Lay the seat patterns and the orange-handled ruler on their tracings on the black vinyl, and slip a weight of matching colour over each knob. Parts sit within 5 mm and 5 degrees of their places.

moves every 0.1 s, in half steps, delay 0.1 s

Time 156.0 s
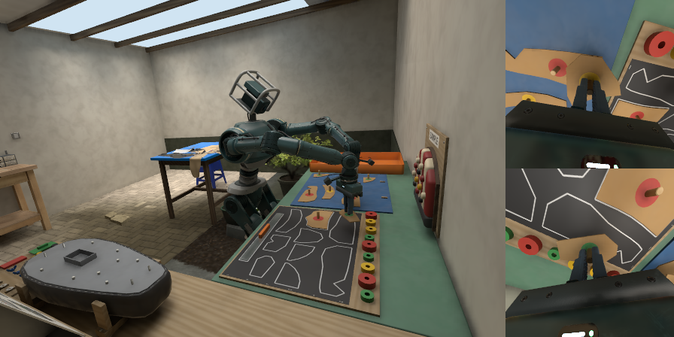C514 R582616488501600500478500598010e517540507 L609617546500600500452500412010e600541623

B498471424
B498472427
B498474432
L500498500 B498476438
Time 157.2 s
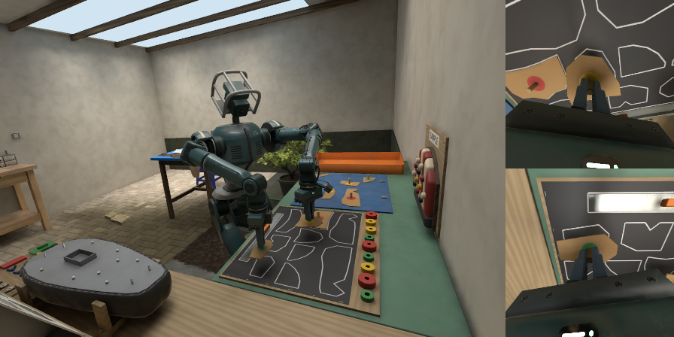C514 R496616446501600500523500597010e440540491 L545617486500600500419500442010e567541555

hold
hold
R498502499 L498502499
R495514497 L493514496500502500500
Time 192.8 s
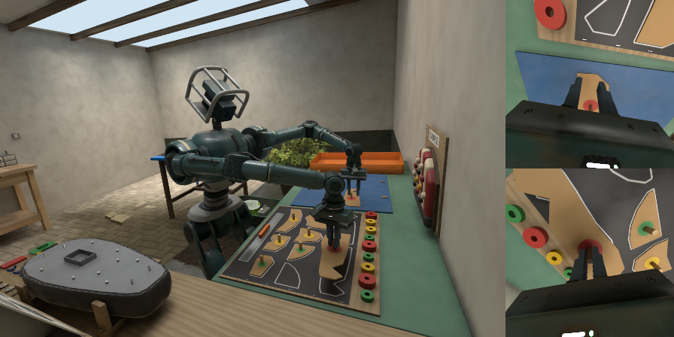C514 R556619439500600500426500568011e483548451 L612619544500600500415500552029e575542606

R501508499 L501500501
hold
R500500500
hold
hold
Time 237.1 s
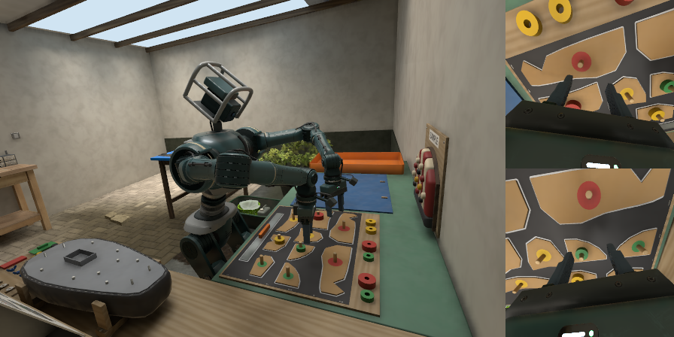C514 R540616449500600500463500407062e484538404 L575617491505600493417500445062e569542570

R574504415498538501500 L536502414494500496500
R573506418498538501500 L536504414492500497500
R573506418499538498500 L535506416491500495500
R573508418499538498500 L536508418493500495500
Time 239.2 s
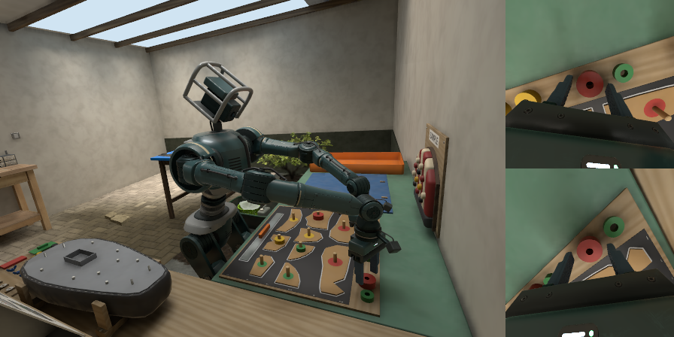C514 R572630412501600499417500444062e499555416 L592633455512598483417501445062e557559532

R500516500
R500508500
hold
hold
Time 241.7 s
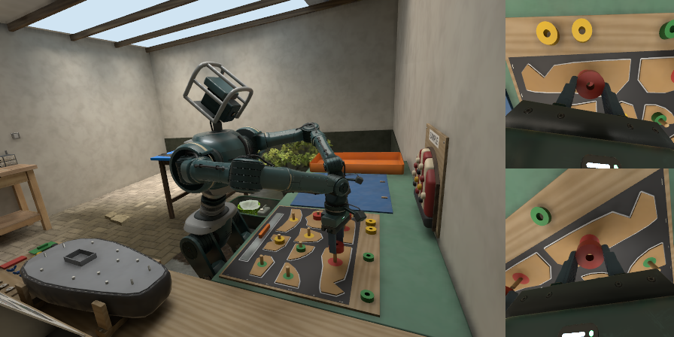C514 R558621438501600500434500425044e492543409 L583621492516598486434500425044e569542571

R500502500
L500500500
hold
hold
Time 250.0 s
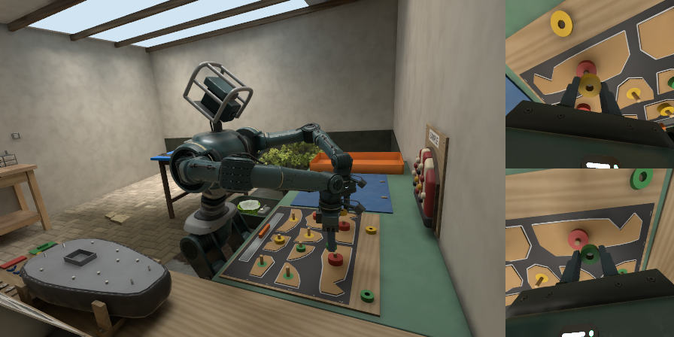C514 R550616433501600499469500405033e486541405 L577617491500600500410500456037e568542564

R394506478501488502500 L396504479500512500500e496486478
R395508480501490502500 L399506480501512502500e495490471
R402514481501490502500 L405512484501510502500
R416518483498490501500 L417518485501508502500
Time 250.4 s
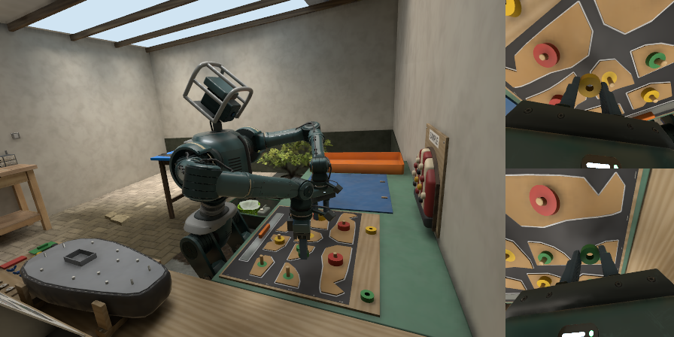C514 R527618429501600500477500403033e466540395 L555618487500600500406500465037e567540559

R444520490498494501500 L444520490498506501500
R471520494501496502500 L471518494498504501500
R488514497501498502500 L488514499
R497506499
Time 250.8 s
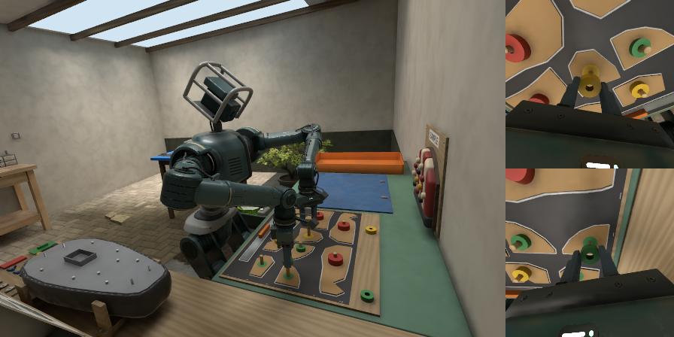C514 R516622427501600500482500402033e455542392 L544622486500600500405500468037e567542553

R500502500 L502500499
hold
L500500500
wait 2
R501502502 L499500498503500501500
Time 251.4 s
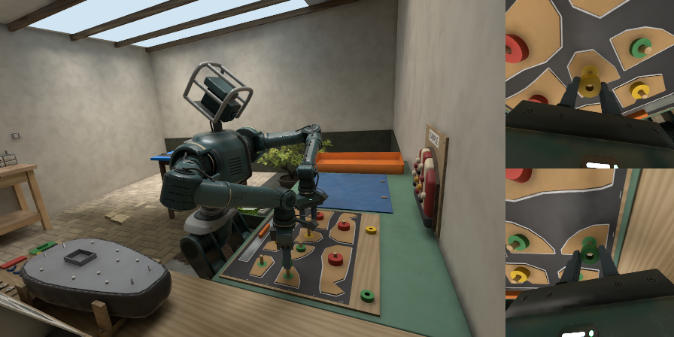C514 R516623426501600500481500402033e454543392 L544623485500600500405500468037e567543553

R501504502e508494503 L501504497503498501500
R500508500 L501506497
R500508500 L500508500
R498510501 L500510500
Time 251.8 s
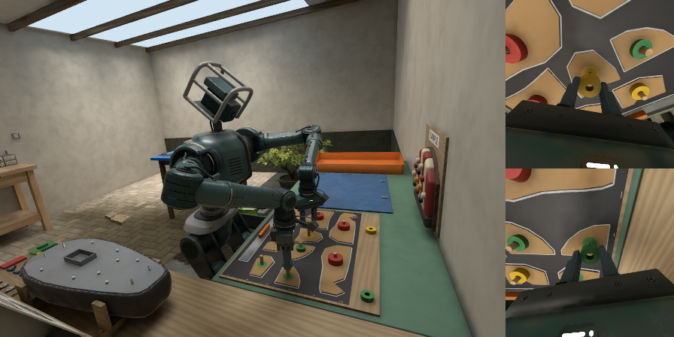C514 R516624427501600500481500402033e455542392 L544624485499600501405500468037e566543552

R500510500 L500510500
R500510500 L500510500
R500510500 L500508500
R500512500 L500508500
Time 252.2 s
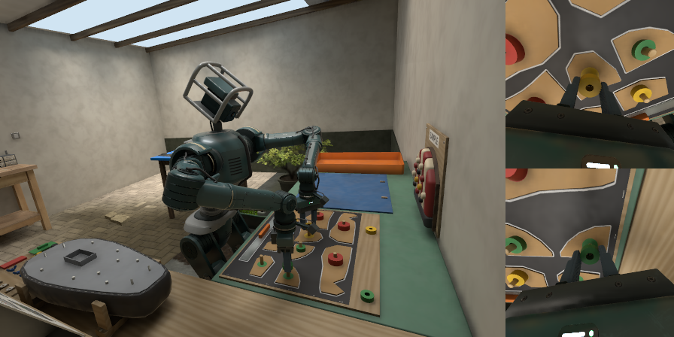C514 R516626427501600500481500402033e456543392 L544626485499600501405499468037e566545552

R500512500 L500510500
R500510500 L500510500
R500510500 L500510500
R498510501 L498510501
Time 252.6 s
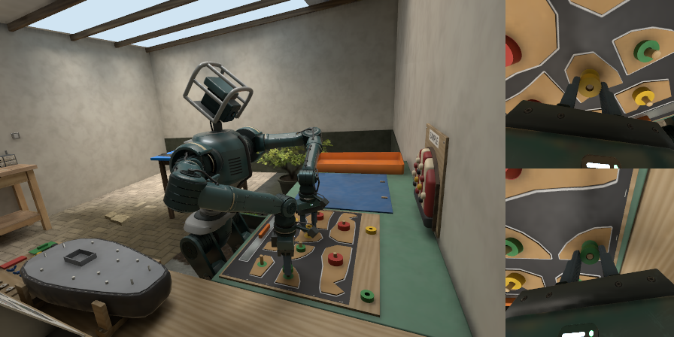C514 R516629427501600500481500402033e457544392 L544628485499600501405500468037e566546551

R500510500 L498508501
R500510500 L500508500
R500510500 L500508500
R500510500 L500510500
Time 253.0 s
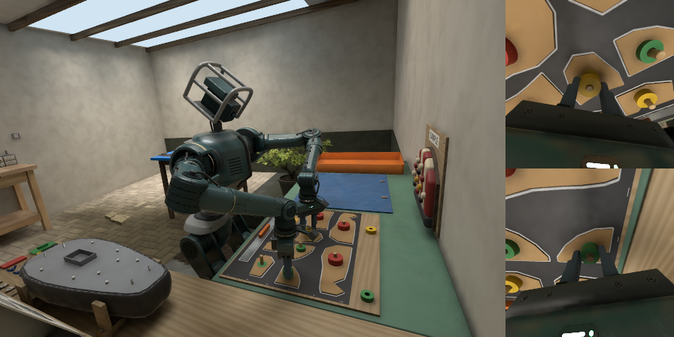C514 R516631427501600500481500402033e457545392 L544630485499600501405500468037e566547551

R500508500 L500510500e499496498
R500506500e503500501 L500508500e499498494
L500506500
hold
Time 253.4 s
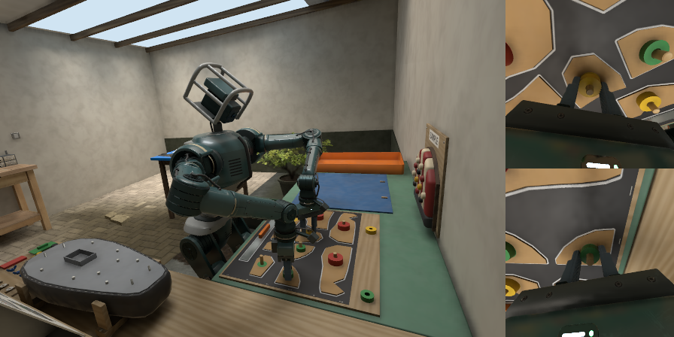C514 R516633427500600500481500402033e458546392 L544633485499600501405500468037e566548550

L501504502
hold
hold
R500498500500500500515 L500500500500500500517
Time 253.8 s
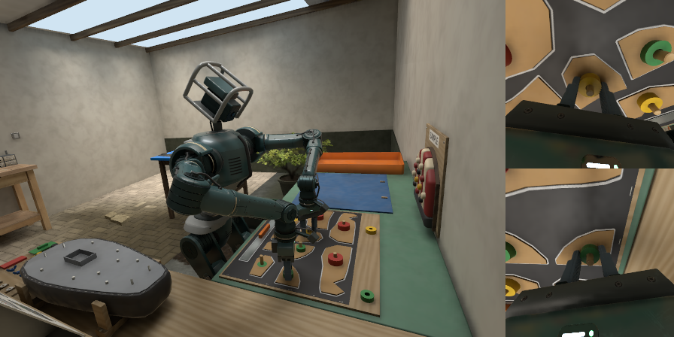C514 R516633427501600500481500402033e458546392 L544633485499600501405500468037e566548550

hold
R500500500
hold
R500496500 L500496500
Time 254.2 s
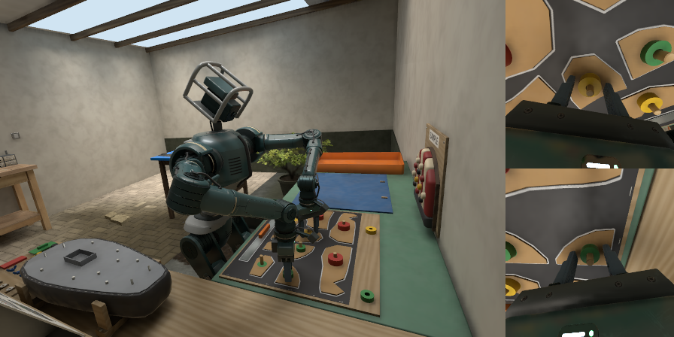C514 R516633427501600500481500402048e458546392 L544633485499600501405500468054e566548550

R500474500 L500474500
R502450499 L502450499
R507440496500502500500 L509440500500498500500
R517442489500506500500 L520442499500494500500
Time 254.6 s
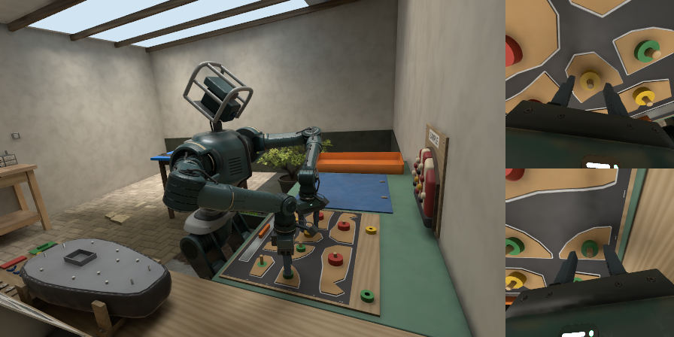C514 R516626426501600500481500402048e456544392 L544626485499600501405500467054e566545551

R541458475500514500500 L550458498500488500500
R564476462500520500500 L581474496500482500500e502486519
R580488454501524502500 L599488494500476500500
R586494449501526502500e562494519 L606494495500474500500
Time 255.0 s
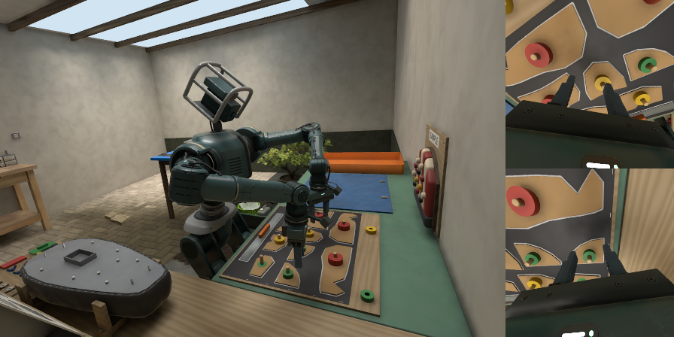C514 R527617420501600500470500405048e459541393 L558618484499600500410500457054e567541555

R588498448500528500500 L609498496500472500500
R590500447499528498500 L611500495499472498500
R590504447499528498500 L609504496499474498500
R587508446498528501500 L609508496499474498500e495520467
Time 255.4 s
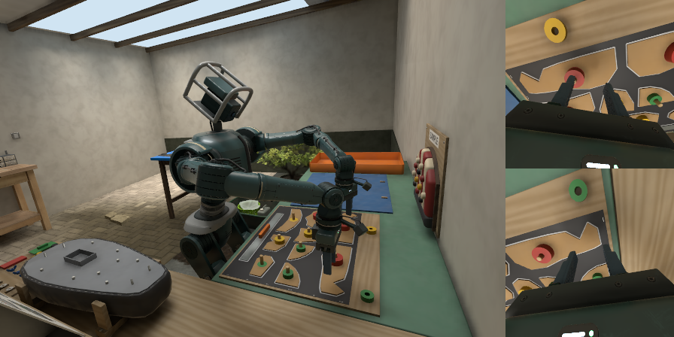C514 R547617409500600501450501413048e473541398 L582617483499600500421499439054e567544555

R581514452498526501500 L602514495501476497500e489522454
R573520458499522498500 L589520495502478499500e484530445
R548522470499514498500 L560520495500484500500
R525518483499508498500 L532518498499492498500
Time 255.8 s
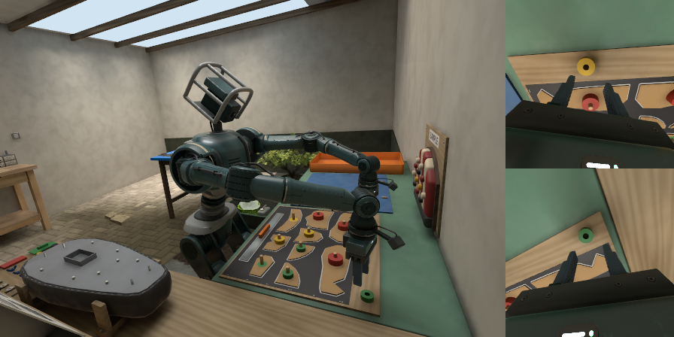C514 R563620399500600501435501424048e490548407 L603620482499600500433500426054e565550546

R510512493 L511512499
R503506496 L504506498
hold
L500502500
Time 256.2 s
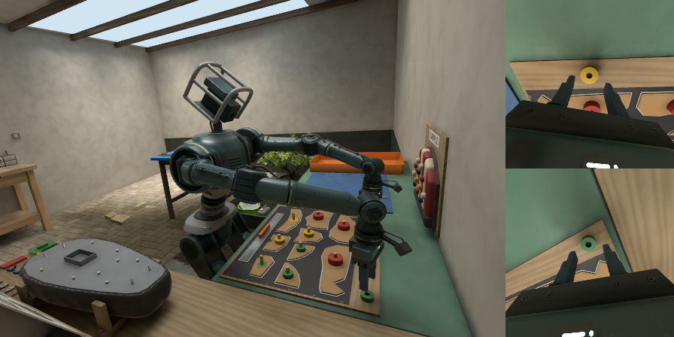C514 R565622397500600501434501425048e493551410 L606623482500600500434500425054e563552542

hold
R500500500
R500502500
R502508504498498501500 L500508500499500498500
R503518505 L501516502
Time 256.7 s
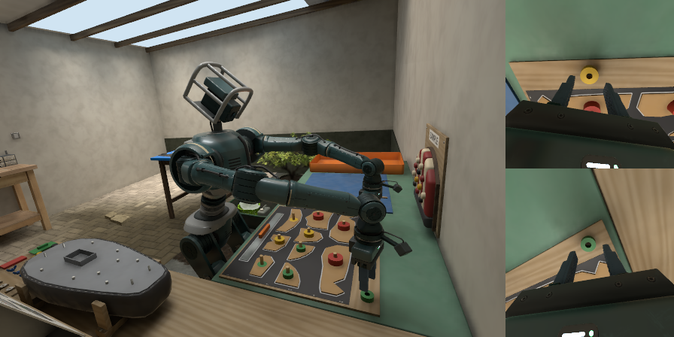C514 R565622397500600500434500425048e493551410 L606623482500600500434500425054e563553542

R503528505 L501528502
R501536502 L500536500
R500538500 L499538498
R499534498 L500534500
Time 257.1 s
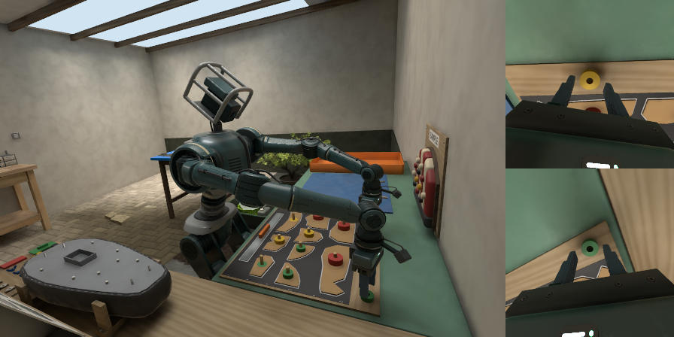C514 R566629398500600500434500425048e495554412 L606630482500600500434500425054e563556542

R500526500 L500526500
R500516500 L500516500
R501508502 L500508500
R500502500
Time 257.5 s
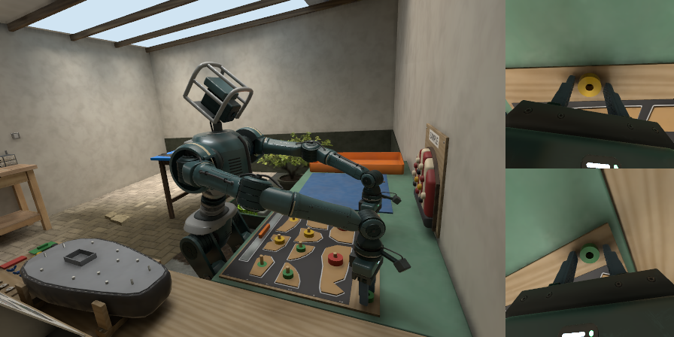C514 R566634398500600500434500425048e496557413 L606635482500600500434500425054e562560541

hold
hold
hold
R500498500500500500473 L500500500500500500473
hold
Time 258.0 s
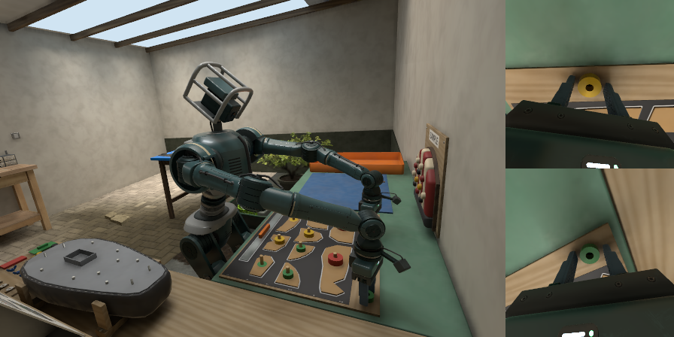C514 R566634398500600500434500425047e496557413 L606635482501600500434500425054e562560541

R500500500
hold
hold
hold
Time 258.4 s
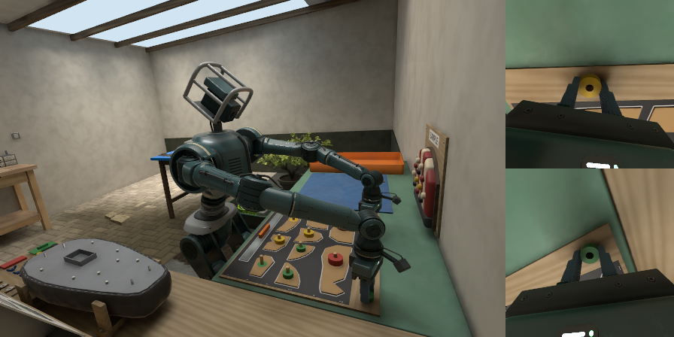C514 R566634398500600500434500425031e496557413 L606635482501600500434500425036e562560541

R500496500 L500494500
R500472500 L500470500
R500446500 L500444500
R494432505500498500500 L494432505e512454525
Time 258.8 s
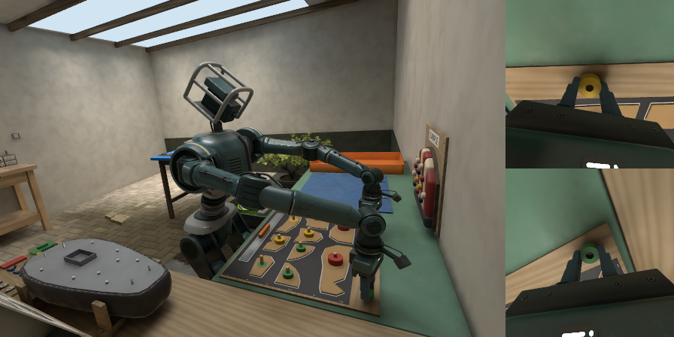C514 R566630398500600500434500425031e495556412 L606630482501600500434500425037e563558542

R481434511500494500500 L483434511500498500500e517448534
R459452526500486500500e454450465 L460452524500494500500e521452561
R434472543501478502500 L433472537500492500500e520458577
R418484555501474502500 L419484548500492500500e516464579
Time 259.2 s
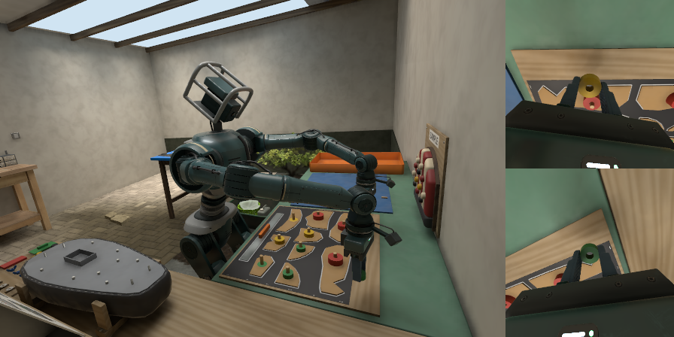C514 R559618402500600499441499420031e489546406 L599619486501600500436500423037e566548550

R411490559500472500500 L412488552501492502500e509470578
R409494560501472502500 L408492554501490502500e504472572
R409494560501472502500 L408494554501490502500e500476564
R410496562503470501500 L408498554501490502500e498480555
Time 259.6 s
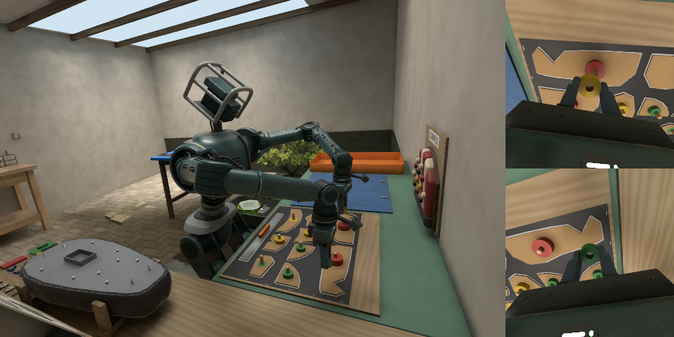C514 R540616415500600499459499409031e473540398 L580616498501600500442500419037e568541567

R410500562503470501500 L408500554500490500500
R409502560501470502500 L409502551500490500500
R409504560501470502500 L410504553501490502500
R410506562501472502500 L410506553501490502500
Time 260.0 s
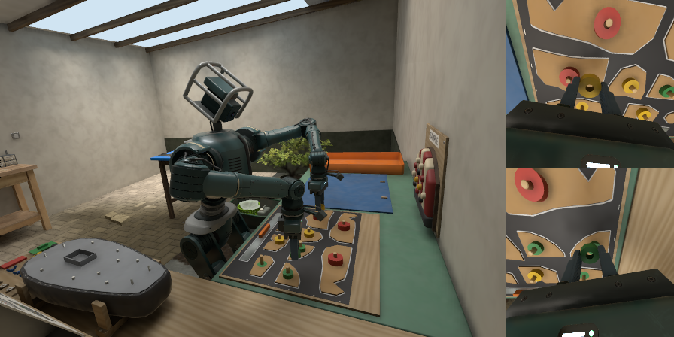C514 R520616429500600499480499402031e460539393 L559617509501600500448500415037e567537579

R412508561500472500500 L409508551501490502500e495496527
R416512556500472500500e471504494 L415514548501492502500e496498515
R426518549501476502500e480506496 L425518543500492500500e500506509
R451520533503484501500e490508498 L450520529
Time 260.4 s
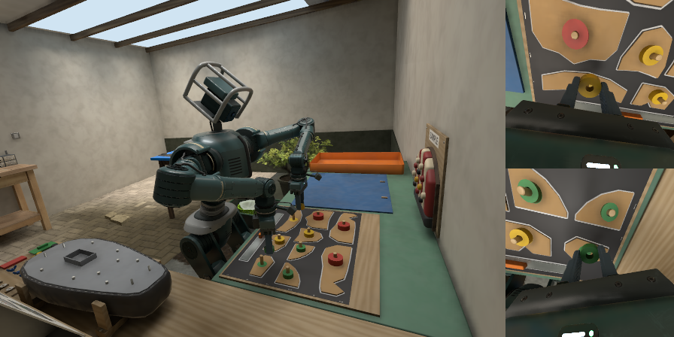C514 R501618442501600499502499400031e451540391 L540619521501600500454500411037e566537585

R473518518503492501500e498508501 L474518515501498502500
R490512507e499506498 L491512504
R498508501 L498506501
L500502500
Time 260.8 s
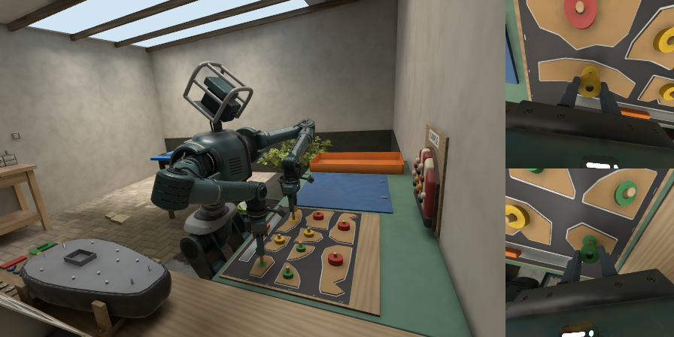C514 R496622445500600500507500400031e450542391 L535623524500600500456500410037e567539586

R500500500
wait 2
L500500500
R500502500499498498500 L497502499500498500500
R500506500 L495506498
R500508500499500498500 L497508499
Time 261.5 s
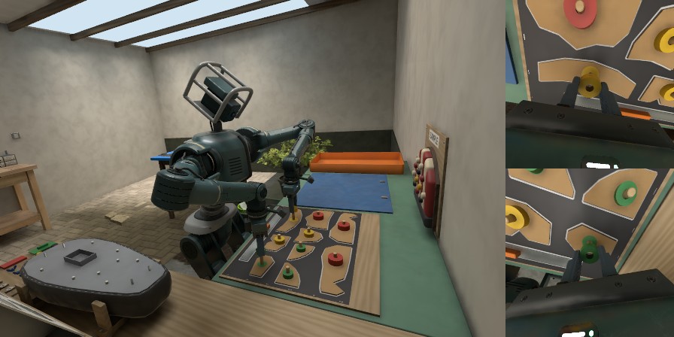C514 R496622445501600500508500400031e450542391 L535623524500600500456500410037e567539585

R500510500 L500508500
R501510502 L500510500
R500510500 L500510500
R500510500 L500510500
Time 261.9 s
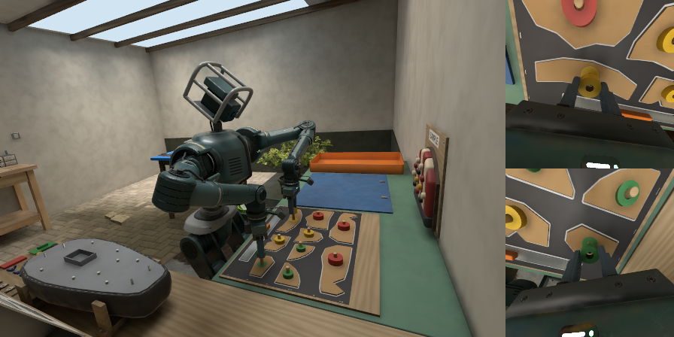C514 R496624445501600499508499400031e451543391 L534625523500600500456500410037e567541584

R500510500 L500510500
R500510500 L500510500
R500510500 L500508500
R500510500 L500508500
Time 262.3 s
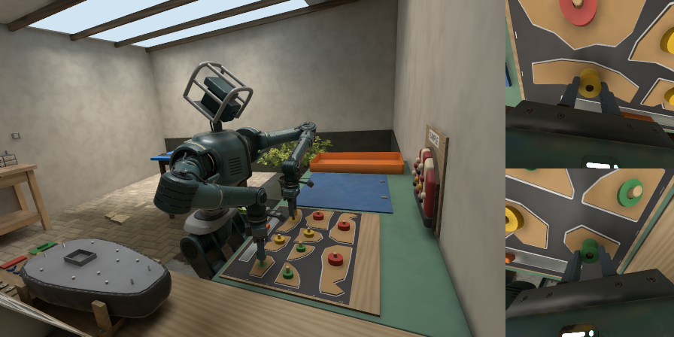C514 R496627445501600499508499400031e451544391 L534628523500600500456500410037e568542584

R500510500 L500510500
R500510500 L500510500
R500508500 L500508500
R500508500 L500508500
